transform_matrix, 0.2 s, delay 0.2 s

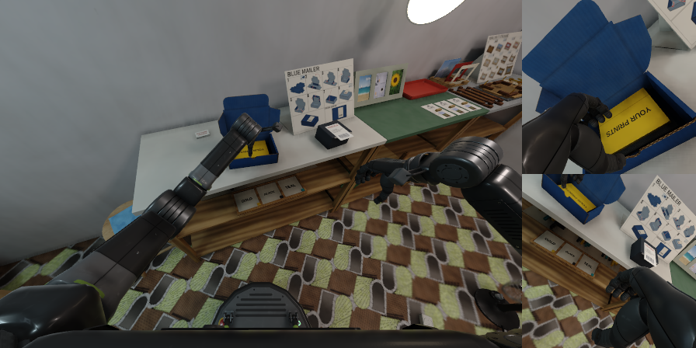R 382 -321 971, -7 -2 -100, 96 26 -7, 60, tips 15 9 125, 21 84 125, 4 84 125, -13 85 121, -28 87 109. L 643 48 912, 13 1 -99, -97 -20 -13, 61, tips 15 -10 125, 21 -86 125, 4 -86 125, -13 -85 122, -27 -88 109. Base. Head 0 48. Camera 86 -3 1394, 65 0 -76, 0 -100 0
right matrix: -0.262 0.963 -0.068 0.382 0.965 0.262 -0.018 -0.321 0.000 -0.070 -0.998 0.971; gripper: 0.060; thumb: 0.015 0.009 0.125; index: 0.021 0.084 0.125; middle: 0.004 0.084 0.125; ring: -0.013 0.085 0.121; little: -0.028 0.087 0.109
left matrix: 0.201 -0.971 0.131 0.643 -0.980 -0.201 0.014 0.048 0.013 -0.131 -0.991 0.912; gripper: 0.061; thumb: 0.015 -0.010 0.125; index: 0.021 -0.086 0.125; middle: 0.004 -0.086 0.125; ring: -0.013 -0.085 0.122; little: -0.027 -0.088 0.109
base: 0.000 0.000 0.000
head: -0.002 0.836

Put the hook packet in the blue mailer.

right matrix: -0.262 0.963 -0.066 0.382 0.965 0.262 -0.019 -0.321 -0.001 -0.069 -0.998 0.971; thumb: 0.015 0.010 0.125; index: 0.021 0.085 0.125; middle: 0.004 0.085 0.125
left matrix: 0.276 -0.959 0.065 0.577 -0.958 -0.280 -0.065 0.104 0.080 -0.045 -0.996 0.933; gripper: 0.066; thumb: 0.015 -0.006 0.124; index: 0.021 -0.087 0.125; middle: 0.004 -0.087 0.125; ring: -0.013 -0.087 0.122; little: -0.027 -0.089 0.109
head: -0.001 0.837
